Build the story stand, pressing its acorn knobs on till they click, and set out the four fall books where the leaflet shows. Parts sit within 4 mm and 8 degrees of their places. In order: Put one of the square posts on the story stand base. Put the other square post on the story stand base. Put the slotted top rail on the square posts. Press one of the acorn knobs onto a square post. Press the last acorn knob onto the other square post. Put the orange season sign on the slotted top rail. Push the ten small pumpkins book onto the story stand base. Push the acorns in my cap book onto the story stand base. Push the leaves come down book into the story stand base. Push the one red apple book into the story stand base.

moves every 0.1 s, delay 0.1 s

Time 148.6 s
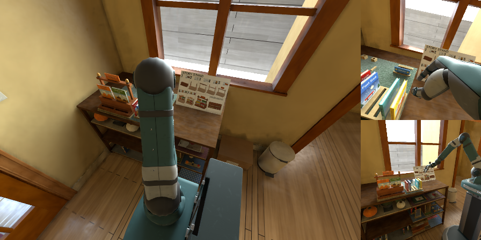C547 R473643434460585535548487587012t515528624i516566626m507543574e482544326 E430547

B448500501
B455500501
B462500500
B470500500
B479500500
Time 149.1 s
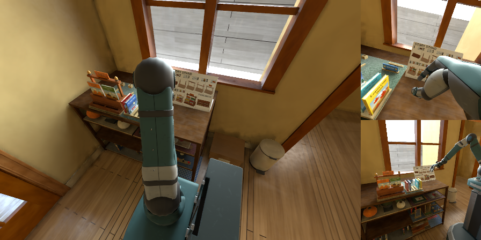C547 R473643434460585535548487587012t515528624i516566626m507543574e484544325 E430547

B487500500
hold
hold
hold
hold
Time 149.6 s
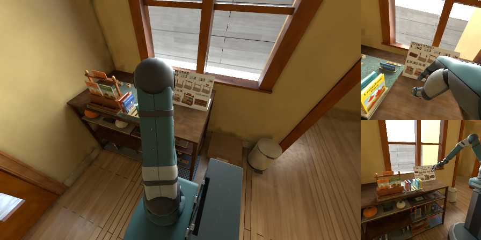C547 R473643434460585535548487587012t515528624i516566626m507543574e486544325 E430547

hold
R496501502500497497500
R490504506500492492500
R482508511501486485500
R476510514502480480500
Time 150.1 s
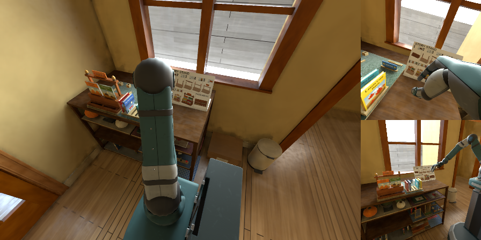C547 R471644435464588532540484590012t515528624i516566626m507543574e485545326 E430547

R469513517502475475500
R465514519503472472500
R463515520504471470500
R463516519505470470500
R463517518505470471500
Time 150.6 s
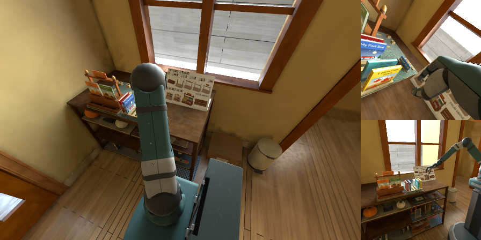C547 R456652444495596527484473595012t515528624i516566626m507543574e479552335 E430547

R463517518506471471500
R463517518507471471500
R464517517508471472500
R466516515508473474500
R470514513507477477500
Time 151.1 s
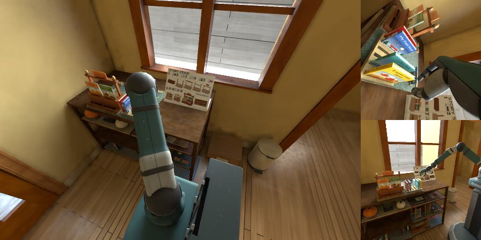C547 R439660454525587543429487569012t515528624i516566626m507543574e470563345 E430547

R478510510505483483500
R486507506504489489500
R493503503502494495500
hold
hold
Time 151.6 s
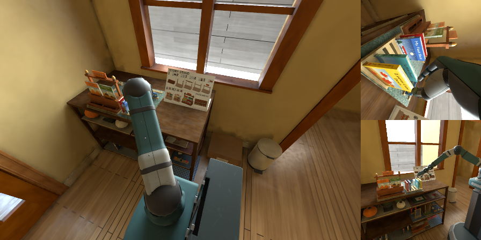C547 R431664458533577555414500551012t515528624i516566626m507543574e464571349 E430547

R500500499
R500501499
R500506499
R500512500
R500519500
R500522500
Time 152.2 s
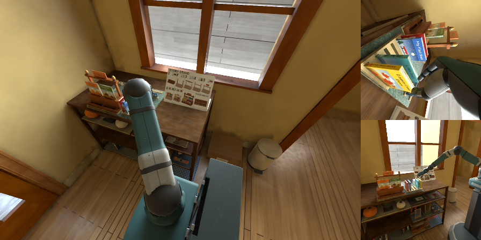C547 R431666458533577555414500551012t515528624i516566626m507543574e464572349 E430547

R499520499
R499516499
R500509499
hold
hold
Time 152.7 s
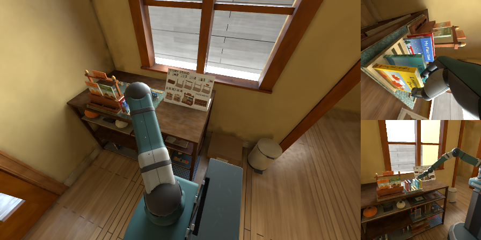C547 R431675458533577555414500551012t515528624i516566626m507543574e463577352 E430547

R500500500t500504500i500494500
hold
Rt500504500i500494499
Rt500504500i500494499
Ri500495500
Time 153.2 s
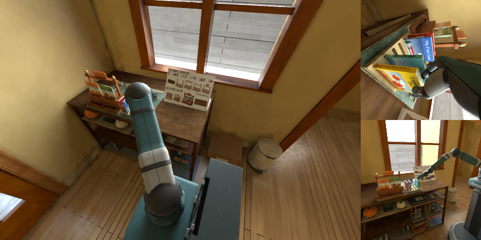C547 R431675458533577555414500551005t515532624i516560626m507543574e463577352 E430547

Rt500501500i500498500
Rt501505498i501495498m500500498
Rt501509497i502492496m500500497
Rt501510497i501491497m500500497
Rt501510497i501491497m500500497
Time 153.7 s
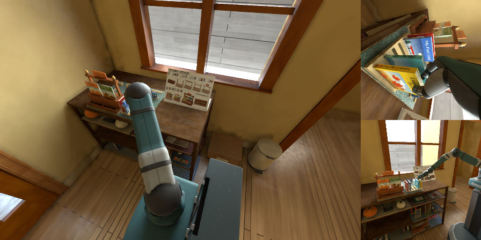C547 R431675458533577555414500551003t515532624i516558625m507543573e463577352 E430547

Rm500500497
Rm500500497
Rm500500497
R500499500
R500493500m500500497
R500485500
R500475500m500500497
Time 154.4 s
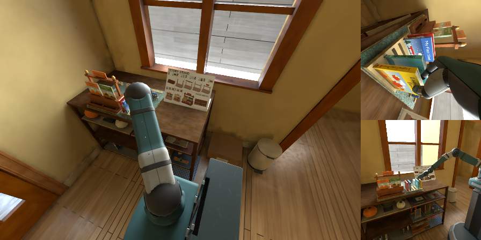C547 R431674458533577555414500551003t515533624i516558625m507544567e463576352 E430547

R501468499
R501458500
R501450500m500501498
R500444500
R501442499500501501500
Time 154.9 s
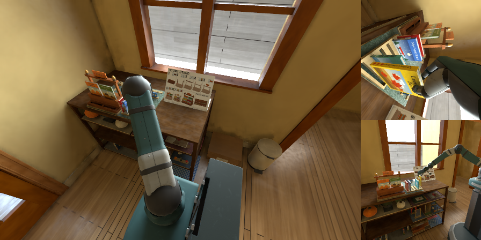C547 R431657458533577555414500551003t516534624i516558625m507544564e465567346 E430547

R503443498499503503500
R506447496497506506500
R512465490494513513500
R519485484492521521500
R523497481491525525500
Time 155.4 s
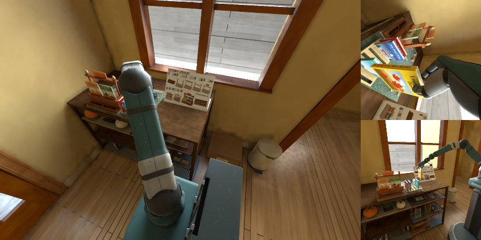C547 R433631456530582549419494559003t516534624i516558625m507545562e469556337 E430547

R523498481491526525500
R523498480491526525500
R524499480491526525500
R525500480491527525500
R525500480492527525500
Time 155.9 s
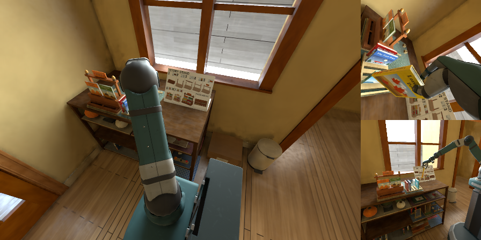C547 R444631445506596526460478589003t516534624i516558625m507545562e475548329 E430547

R524500479493527525500
R524500479493527525500
R523501480494526524500
R521501481494523521500
R516501485496518516500
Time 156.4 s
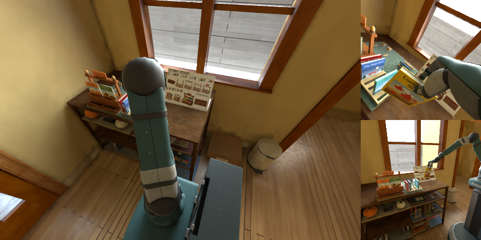C547 R453631435476595519510483598003t515534624i516558625m507545562e481542321 E430547

R511500490497512510500
R506500496498506505500
hold
hold
hold
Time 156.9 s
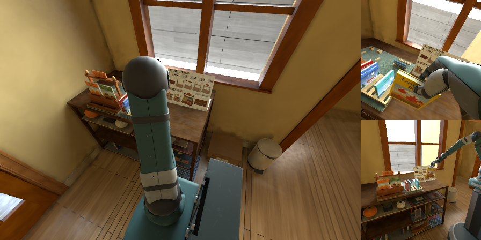C547 R459631430461589521535493593003t515534624i516558625m507545562e482540317 E430547

hold
B503500500
B509500500
B516500500
B522500500
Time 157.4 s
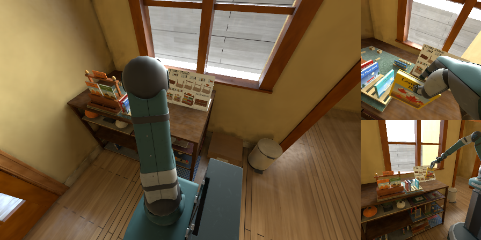C547 R458631430461589521535493593003t515534624i516558625m507545562e482540317 E430547

B529500500
B535500500
B542500500
B547500500
B553500500
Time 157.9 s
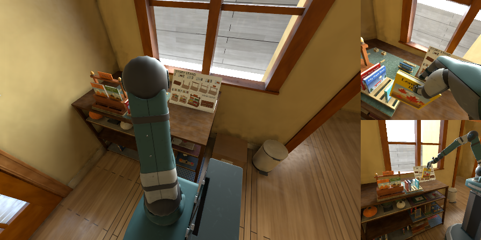C547 R458631430461590521535493593003t515534624i516558625m507545562e482540317 E430547

B557500500
B561500500
B566500500
B569500499
B572500499
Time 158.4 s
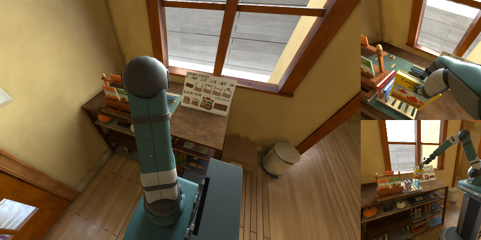C547 R458631430461590521535493593003t515534624i516558625m507545562e482540317 E430547

B574500500
B577500500
B577500500
B578500500
B578500500
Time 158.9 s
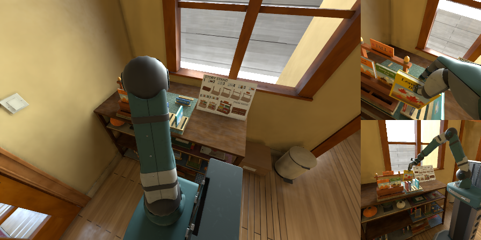C547 R459631430461590521535493593003t515534624i516558625m507545562e483540317 E430547

B577500500
B576500500
B574500500
B572500499
B568500499
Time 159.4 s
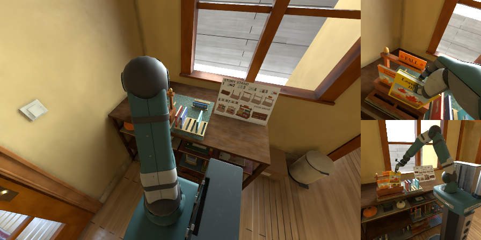C547 R459631430461590521535493593003t515534624i516558625m507545562e483540317 E430547

B565500500
B561500500
B556500500
B551500500
B546500500
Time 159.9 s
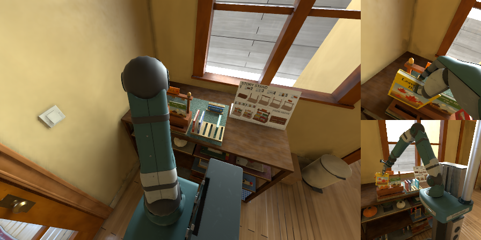C547 R459631430461590521535493593003t515534624i516558625m507545562e483540317 E430547

B541500500
B534500500
B528500500
B522500500
B515500500
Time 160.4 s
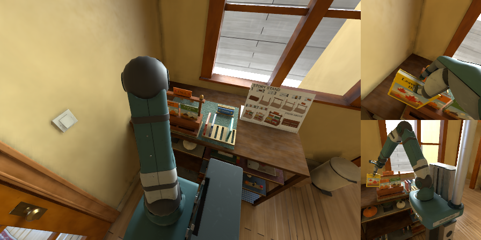C547 R459631430461590521535493593003t515534624i516558625m507545562e483540317 E430547

B508500500
hold
hold
hold
hold
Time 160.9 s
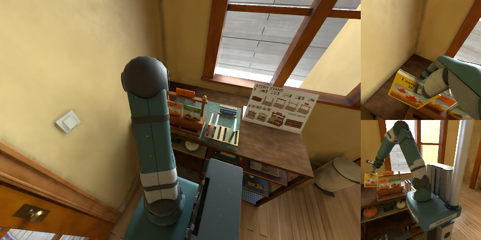C547 R459631430461590521535493593003t515534624i516558625m507545562e482540317 E430547

R504504497501500500500t503511497i502489496
R509509494503500499500t503512496i502487495
R516518489507501499500
R522525485509502499500t502513496
R527532481511502498500
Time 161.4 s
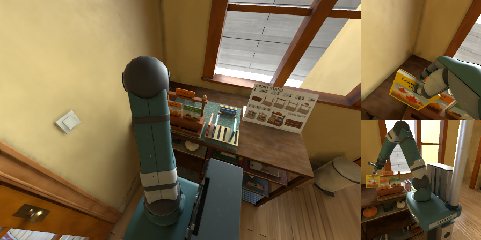C547 R462635428462589525535489593002t516534624i516557625m507545562e483540317 E430547

R530535480512503497500
R531536479512503496500
R531536479512503496500
R529534481511504496500
R526530483510504496500
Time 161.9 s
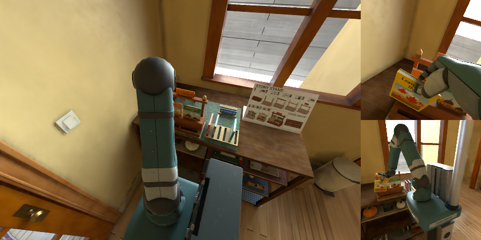C547 R477652418468584545539468587002t516534624i516557625m507545562e487543324 E430547

R520522487508503497500
R513515491505502498500
hold
R502502499
hold
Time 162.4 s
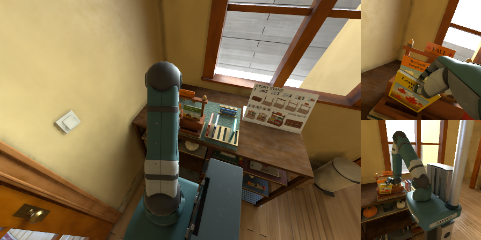C547 R486663413474579555541457581002t516534624i516557625m507545562e490550334 E430547

hold
R499504501500499498500
R497508502499498497500
R495508503
R495505502500499500500
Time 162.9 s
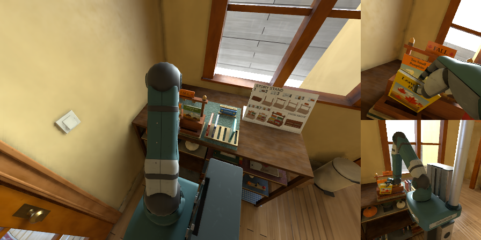C547 R485665413475580554539457581002t516534624i516557625m507545562e490552336 E430547

R495503499501499501500t500513496i502487495
R495502497
R495502495501500501500
R497501496500500501500
R501499504494501501500
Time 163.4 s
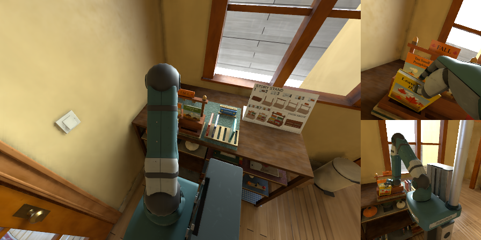C547 R483667413474580554538457582002t515534624i516558625m507545562e489553338 E430547

R506497512489502501500
R509497515486502500500
R510498514487501499500
R507499513488500499500
R504501511490499499500
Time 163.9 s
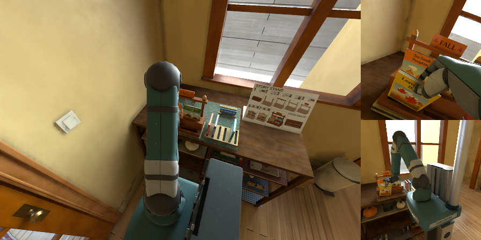C547 R485667417474588541540472587002t515534624i516558625m507545562e489550334 E430547

R502500507494499499500
hold
hold
hold
R499503504497499499500
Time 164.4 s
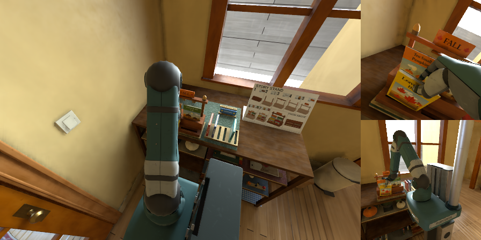C547 R486667420475591532539479590002t515534624i516558625m507545562e490549333 E430547

R498507507494497498500
R498508508494497498500
R498507506496499499500
R496506504
R493506503500500501500
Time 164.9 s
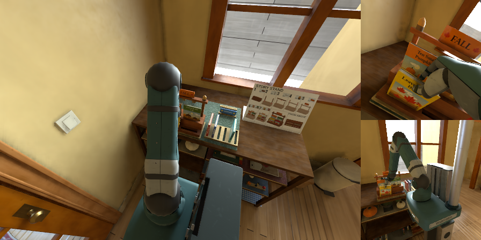C547 R486670422476594524536485592002t516534624i516558625m507545562e490551335 E430547

R493504503
R494504503501500501500
hold
R498501500
hold
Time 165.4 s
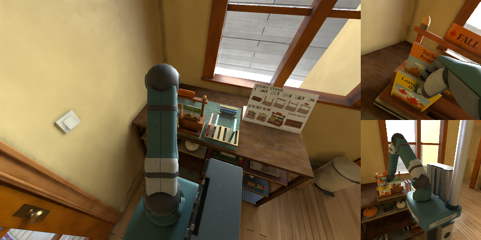C547 R483673424475594524536486592002t516534624i516558625m507545562e489553338 E430547

hold
R500501500t500509498i502490497
Rt500503499i501497499
Rt500499500i500501500
Rt500497500i499503500
Rt500495500i499504500
hold
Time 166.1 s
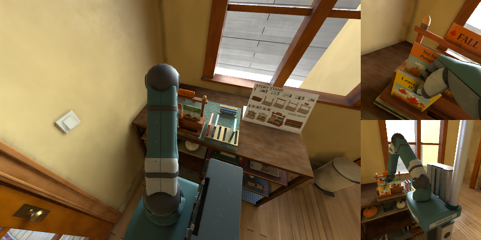C547 R483673424474594524536486592005t516532624i516560625m507545562e488553338 E430547

Rt500498500i500503500m500500502
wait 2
Rm500499501
Ri500501500m500500502
Rm500497504
Rt499499500m499499507
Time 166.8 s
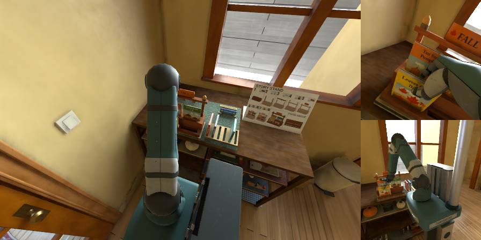C547 R483673424474594525536486592011t516529624i516565625m507544565e488553338 E430547

R500499500
R500493500
R499485499m500500502
R497476494500499500500m500500502
R495472488
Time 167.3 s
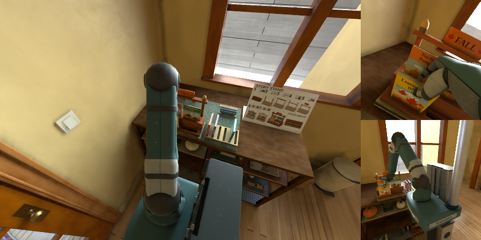C547 R483669424474593525536486592011t515528624i516565625m506542572e488552336 E430547

R495476485m500501502
R495485487499499500500
R496493493
R498498498
hold
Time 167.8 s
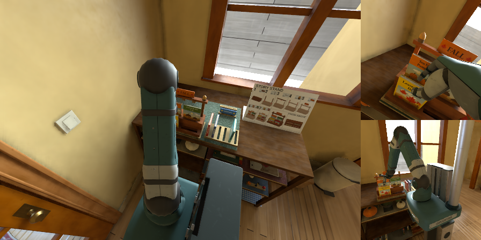C547 R481660418474594524534486593012t515528624i516565625m506543574e488545326 E430547

hold
hold
B496500500
B489500500
B479500500
B471500500
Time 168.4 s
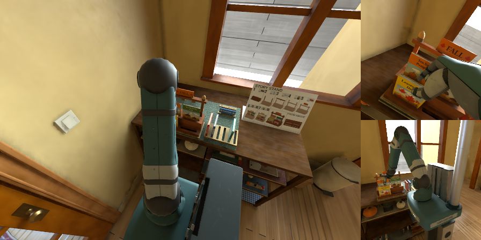C547 R481660418474594523534486593012t515528624i516565625m506543574e487545326 E430547

B463500500
B456500499
B448500499
B442500499
B437500500
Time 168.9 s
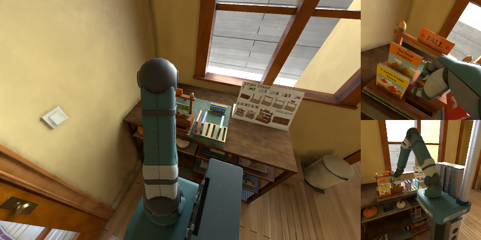C547 R481660418474594523534486593012t515528624i516565625m506543574e485545327 E430547

B433500500
B429500500
B426500499
B424500499
B424500499
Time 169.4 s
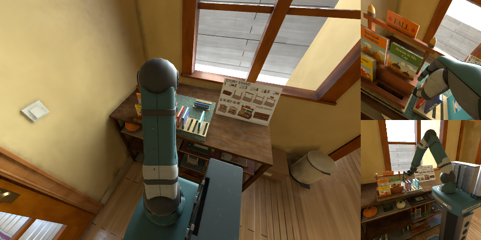C547 R481660418474594523534486593012t515528624i516565625m506543574e484545328 E430547

B425500500
B427500500
B429500500
B434500499
B438500499
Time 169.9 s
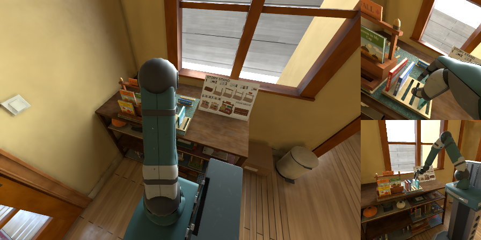C547 R480660418474594523534486593012t515528624i516565625m506543574e484545328 E430547

B444500499
B450500500
B458500500
B465500500
B473500500
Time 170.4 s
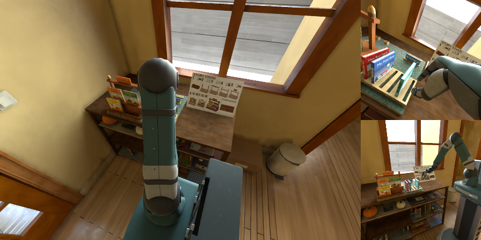C547 R480660418474594523534486593012t515528624i516565625m506543574e485545327 E430547

B481500500
B490500500
hold
hold
hold
